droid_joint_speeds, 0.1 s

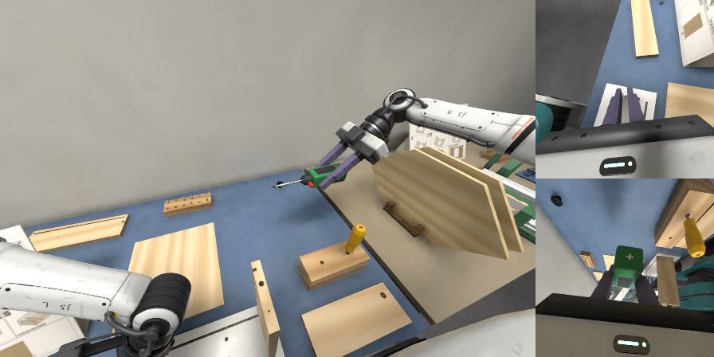R joints 99 68 -100 82 -42 80 -81, 480 -285 244, 0 71 -71, -100 0 0, 42. L joints 93 22 -125 127 -88 91 34, 224 234 58, -20 56 -80, 94 34 0, 13. Torso joints 388. Base. Camera 151 -26 568, 73 -23 -64, -30 -95 0

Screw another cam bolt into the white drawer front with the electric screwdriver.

[0.00, 0.00, 0.00, 0.00, 0.00, 0.00, 0.00, 0.75, 0.00, 0.00, 0.00, 0.02, 0.00, 0.00, 0.01, 0.82, 0.001, 0.000, 0.000, 0.00]
